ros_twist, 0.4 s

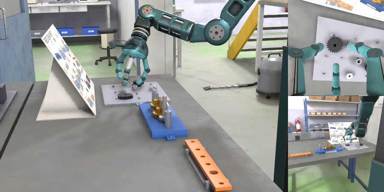R 506 -281 79, 23 -15 -96, -59 -81 -1, 65, tips 0 -41 152, 35 20 152, -35 20 152. Camera 1050 1047 429, -40 -87 -28, -91 42 -2

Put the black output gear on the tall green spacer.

twist: {linear: {x: 0.006, y: -0.005, z: -0.015}, angular: {x: 0.07, y: 0.12, z: 0.04}}
gripper: {position: 0.066}
thumb: {thumb_x: 0.000, thumb_y: 0.000, thumb_z: 0.000}
index: {index_x: 0.000, index_y: 0.000, index_z: 0.000}
middle: {middle_x: 0.000, middle_y: 0.000, middle_z: 0.000}
